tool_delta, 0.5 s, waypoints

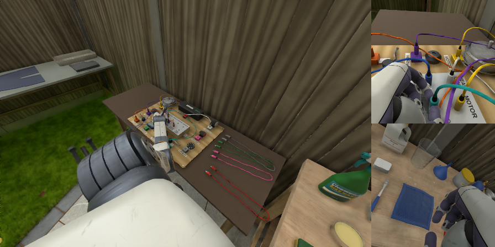R 538 357 -303, 0 100 0, 85 0 52, 6, tips 18 32 106, 18 62 108, 7 44 74, -10 40 66, -22 39 59. L -158 697 791, 38 74 56, 81 3 -58, 1, tips 19 -35 106, 18 -58 108, 7 -45 63, -10 -43 55, -22 -42 51. Base. Head 58 43. Camera 1559, 0 69 73, 100 0 0

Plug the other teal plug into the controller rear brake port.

R502500499500500500501t500500500i500500500m500500500r500500500l500500500 L493502507491500514499t503473480i506526479m500500500r500500500l500499499 B500500500 E499500
